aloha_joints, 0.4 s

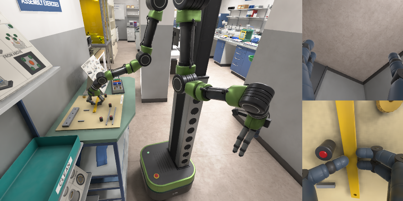R joints -2 8 67 -9 -36 -166, 564 -212 14, 0 0 -100, -99 11 0, 11, tips 0 -15 127, 12 13 129, -12 13 130. L joints 100 0 110 -44 -108 -94, -59 577 209, -4 6 -100, -95 -33 2, 126, tips 0 75 145, 12 -74 147, -12 -74 147. Torso joints 833. Base. Camera 447 871 649, -26 -82 -51, -96 29 2
[1.744, -0.006, 1.923, -0.764, -1.878, -1.643, 1.00, 0.000, 0.075, 0.145, 0.012, -0.074, 0.147, -0.012, -0.074, 0.147, -0.036, 0.145, 1.173, -0.152, -0.631, -2.906, 0.09, 0.000, -0.015, 0.127, 0.012, 0.013, 0.129, -0.012, 0.013, 0.130, 0.833, 0.000, 0.000, 0.000]

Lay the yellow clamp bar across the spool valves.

[1.745, -0.006, 1.922, -0.763, -1.878, -1.644, 1.00, 0.000, 0.075, 0.145, 0.012, -0.074, 0.147, -0.012, -0.074, 0.147, -0.049, 0.102, 1.400, -0.203, -0.827, -2.819, 0.00, 0.000, 0.001, 0.117, 0.012, 0.003, 0.123, -0.012, 0.000, 0.123, 0.833, 0.000, 0.000, 0.000]
